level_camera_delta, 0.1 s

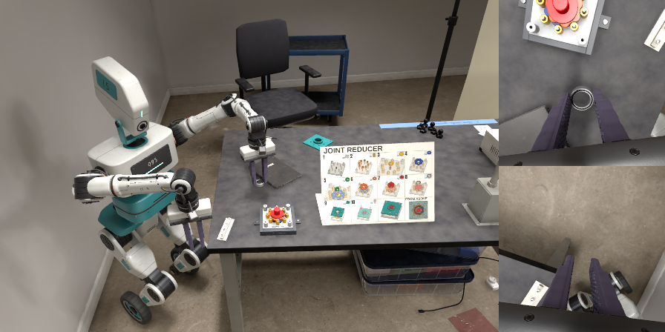R -224 867 805, 0 100 0, -98 0 -20, 25. L -12 880 1145, 0 100 -1, -93 0 -36, 35. Base. Camera 990, -3 57 82, 100 6 0

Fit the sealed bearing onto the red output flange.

R501502498500500500500 L501502498501500501490 B539499475
